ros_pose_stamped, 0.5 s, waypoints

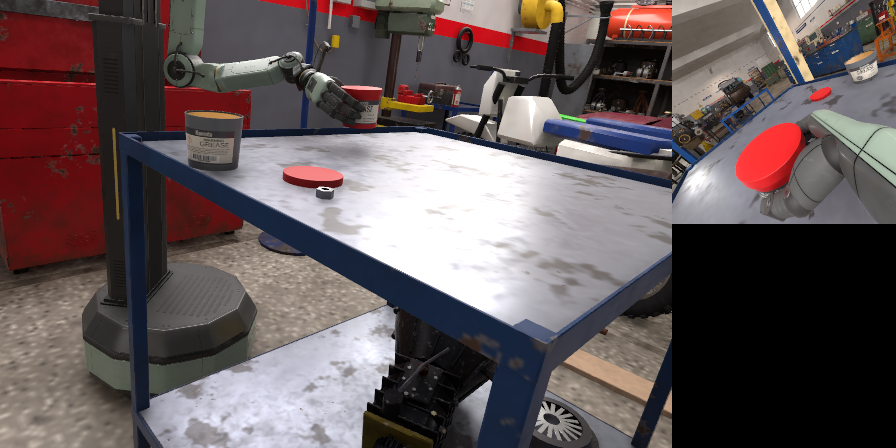R 575 -194 978, 91 -11 -39, -13 -99 -2, 85, tips 21 5 149, 26 110 150, 5 108 150, -16 106 145. Camera 557 -1479 1092, -1 94 -33, 99 4 10
pose: {position: {x: 0.5755, y: -0.1936, z: 0.9777}, orientation: {x: 0.832, y: -0.061, z: 0.551, w: 0.026}}
gripper: {position: 0.0853}
thumb: {thumb_x: 0.0206, thumb_y: 0.0047, thumb_z: 0.1486}
index: {index_x: 0.0265, index_y: 0.1100, index_z: 0.1500}
middle: {middle_x: 0.0049, middle_y: 0.1082, middle_z: 0.1502}
ring: {ring_x: -0.0164, ring_y: 0.1059, ring_z: 0.1454}

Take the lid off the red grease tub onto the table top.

pose: {position: {x: 0.6135, y: -0.3005, z: 0.9751}, orientation: {x: 0.829, y: -0.008, z: 0.560, w: -0.003}}
gripper: {position: 0.0704}
thumb: {thumb_x: 0.0238, thumb_y: 0.0497, thumb_z: 0.1426}
index: {index_x: 0.0262, index_y: 0.0849, index_z: 0.1491}
middle: {middle_x: 0.0052, middle_y: 0.0940, middle_z: 0.1487}
ring: {ring_x: -0.0157, ring_y: 0.0997, ring_z: 0.1454}
